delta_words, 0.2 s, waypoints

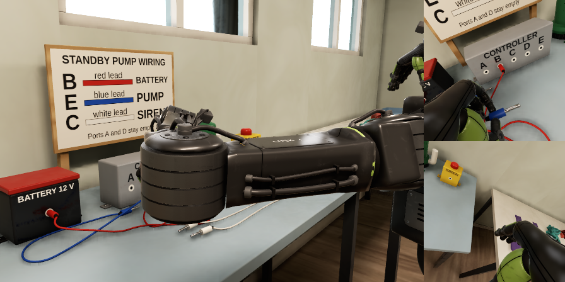R 614 47 1124, 0 100 0, -42 0 91, 96, tips 15 -12 123, 21 106 124, 4 106 125, -13 107 122, -28 104 102. L -98 278 788, 20 95 25, 77 1 -64, 2, tips 18 -34 106, 18 -58 108, 7 -45 65, -10 -42 58, -22 -41 53. Base. Camera 352, 0 19 98, 100 0 0

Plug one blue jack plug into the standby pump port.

R right 0 tipaway 0 L right 21 up 8 away 3 tipaway 0 close 2t501496498i501506497m500500498r500499498l500500499 B500500500
